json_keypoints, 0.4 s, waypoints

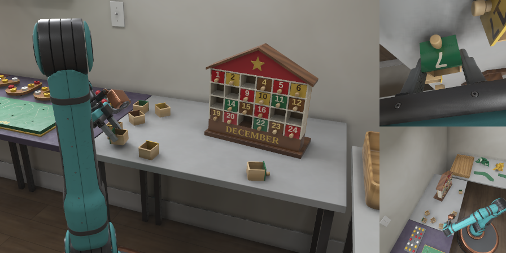R 419 203 41, 21 -58 -79, 94 34 0, 52. Base. Camera -515 -685 671, 77 47 -43, 52 -85 1
{"arm": {"points": [394.1, 272.7, 135.5, 385.5, 190.9, 41.1, 452.8, 214.9, 41.2]}, "base": [0.0, 0.0, 0.000]}

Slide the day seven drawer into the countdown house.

{"arm": {"points": [468.7, 148.2, 156.7, 483.9, 69.1, 61.8, 538.0, 107.0, 61.8]}, "base": [-0.1, -0.2, 0.000]}
